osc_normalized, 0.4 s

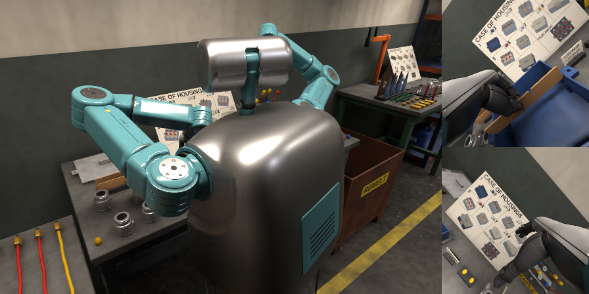R 404 -344 1165, 0 0 -100, 100 0 0, 96, tips 15 -12 123, 21 106 124, 4 106 125. L 363 -30 975, 5 0 -100, -98 20 -5, 0, tips 15 -41 124, 21 -53 125, 4 -54 125. Base. Camera -292 486 1463, 62 -63 -47, -72 -70 0

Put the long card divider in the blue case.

[0.000, 0.000, 0.000, 0.000, 0.000, 0.000, -1.00, 0.000, 0.000, 0.000, 0.000, 0.000, 0.000, 0.000, 0.000, 0.000, 0.000, -0.001, -0.017, 0.000, 0.000, 0.000, 1.00, 0.000, 0.000, 0.000, 0.000, 0.000, 0.000, 0.000, 0.000, 0.000, 0.000, 0.000, 0.000]
